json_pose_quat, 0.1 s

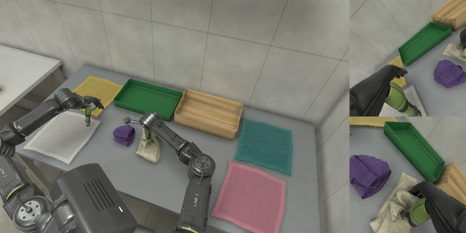R 559 84 30, -21 -3 -98, 96 19 -22, 33, tips 15 23 124, 21 71 126, 4 71 125, -13 69 122, -28 72 110. L 533 352 138, -1 0 -100, -100 1 1, 96, tips 15 12 123, 21 -106 124, 4 -106 126, -13 -107 121, -28 -104 102. Base. Camera -68 -221 972, 64 19 -74, 31 -95 3
{"right": {"position": [0.559, 0.084, 0.030], "rotation": [0.073, -0.630, -0.769, 0.081], "gripper": 0.033, "thumb": [0.015, 0.023, 0.124], "index": [0.021, 0.071, 0.126], "middle": [0.004, 0.071, 0.125], "ring": [-0.013, 0.069, 0.122], "little": [-0.028, 0.072, 0.110]}, "left": {"position": [0.533, 0.352, 0.138], "rotation": [0.004, 0.705, -0.709, -0.002], "gripper": 0.096, "thumb": [0.015, 0.012, 0.123], "index": [0.021, -0.106, 0.124], "middle": [0.004, -0.106, 0.126], "ring": [-0.013, -0.107, 0.121], "little": [-0.028, -0.104, 0.102]}, "base": [0.000, 0.000, 0.000]}

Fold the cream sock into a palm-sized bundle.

{"right": {"position": [0.561, 0.084, 0.032], "rotation": [0.063, -0.631, -0.770, 0.074], "gripper": 0.038, "thumb": [0.015, 0.020, 0.124], "index": [0.021, 0.073, 0.125], "middle": [0.004, 0.073, 0.125], "ring": [-0.013, 0.073, 0.121], "little": [-0.028, 0.075, 0.110]}, "left": {"position": [0.533, 0.353, 0.138], "ring": [-0.012, -0.107, 0.121]}}
